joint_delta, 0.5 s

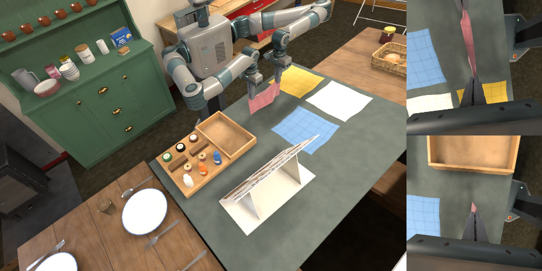R joints 92 11 -84 116 -86 95 8, 445 48 133, 1 0 -100, -99 -12 -1, 2. L joints 100 55 -91 137 99 -91 -1, 421 244 133, 0 0 -100, -99 -12 0, 2. Torso joints 625. Base. Camera 1268 -492 985, -64 16 -75, 44 88 -19

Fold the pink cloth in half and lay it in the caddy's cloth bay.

R540497536479553526490501 L561494517476573475486501 T498 B500500500
